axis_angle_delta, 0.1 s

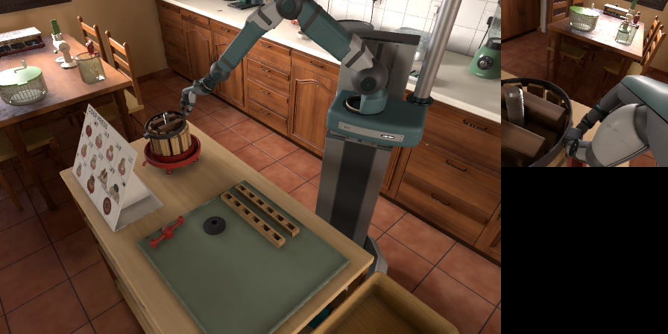R 189 -663 1016, 43 -19 -89, -40 -92 0, 2, tips 16 36 124, 17 60 125, 7 45 62. Base. Camera 1173 113 1715, -70 -35 -63, -43 90 -2

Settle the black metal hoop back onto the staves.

position: -0.1 0.1 -0.9; rotation: 0.97 0.11 0.21 0.6; gripper: 0.0; thumb: 0.2 2.6 -1.2; index: 0.4 -2.7 -1.2; middle: 0.0 0.0 0.0
base: 0.0 0.0 0.0
